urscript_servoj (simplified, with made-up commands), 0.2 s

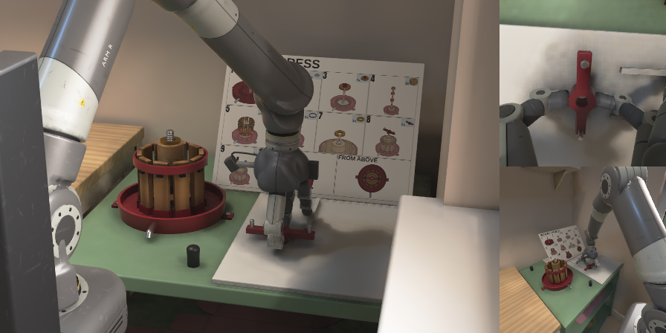R joints 11 30 -21 107 2 52 -54, 531 -242 19, 2 0 -100, 100 2 2, 31, tips 0 -29 158, 30 118 163, 0 25 160, -30 115 165. Torso joints 624. Base. Camera -818 -509 683, 91 22 -36, 24 -97 1
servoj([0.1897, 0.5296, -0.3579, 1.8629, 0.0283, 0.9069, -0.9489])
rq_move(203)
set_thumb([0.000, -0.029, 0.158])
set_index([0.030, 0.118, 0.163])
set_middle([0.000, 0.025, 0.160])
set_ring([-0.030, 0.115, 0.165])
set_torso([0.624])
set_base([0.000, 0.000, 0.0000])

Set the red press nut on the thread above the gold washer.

servoj([0.1692, 0.5041, -0.3732, 1.8429, -0.0180, 0.9765, -0.9363])
rq_move(228)
set_thumb([0.000, -0.023, 0.156])
set_index([0.030, 0.109, 0.169])
set_middle([0.000, 0.016, 0.157])
set_ring([-0.030, 0.107, 0.170])
set_base([0.000, 0.000, 0.0001])
